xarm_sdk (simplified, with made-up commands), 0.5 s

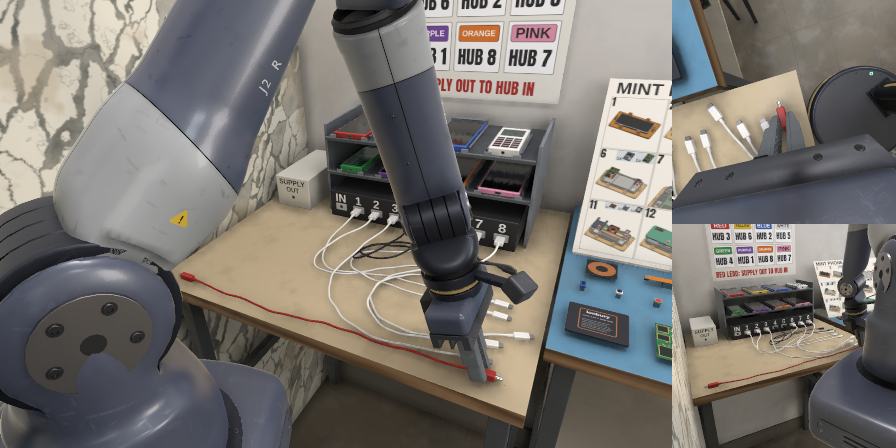R 259 -326 19, -13 -27 -95, -91 42 1, 10. Base. Camera -161 -204 471, 87 10 -49, 7 -100 -7
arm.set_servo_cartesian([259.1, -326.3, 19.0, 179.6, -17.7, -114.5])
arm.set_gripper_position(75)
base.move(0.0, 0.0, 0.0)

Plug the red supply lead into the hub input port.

arm.set_servo_cartesian([315.5, -336.4, 88.3, 179.8, -17.9, -97.3])
arm.set_gripper_position(0)
